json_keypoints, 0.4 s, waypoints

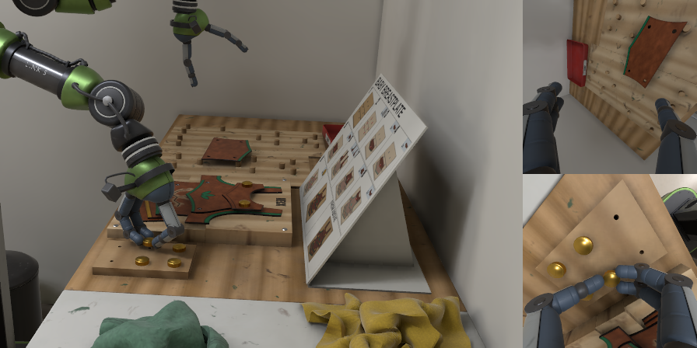R 346 -330 -8, 0 0 -100, -77 63 0, 14, tips 0 -16 129, 12 15 130, -12 15 130. L 442 269 196, 58 8 -81, -80 -11 -59, 126, tips 0 75 145, 12 -74 147, -12 -74 147. Base. Camera 465 -1261 453, 6 94 -33, 100 -5 4
{"right": {"points": [346.2, -330.3, 112.2, 359.0, -341.0, -7.8, 332.8, -319.6, -7.8], "thumb": [0.0, -16.0, 129.2], "index": [11.5, 15.1, 130.3], "middle": [-11.5, 14.7, 130.0]}, "left": {"points": [371.8, 258.8, 293.1, 383.3, 261.0, 153.1, 500.3, 276.7, 239.2], "thumb": [0.0, 75.2, 145.4], "index": [11.5, -74.1, 146.5], "middle": [-11.5, -74.1, 146.5]}, "base": [0.0, 0.0, 0.000]}

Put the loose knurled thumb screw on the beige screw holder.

{"right": {"points": [345.7, -330.1, 107.1, 353.2, -336.3, -12.9, 337.7, -323.7, -12.9], "thumb": [0.0, -13.6, 128.0], "index": [11.5, 13.6, 129.2], "middle": [-11.5, 13.4, 129.1]}, "left": {"points": [371.8, 259.1, 293.0, 383.4, 261.3, 153.1, 500.3, 277.0, 239.2]}}
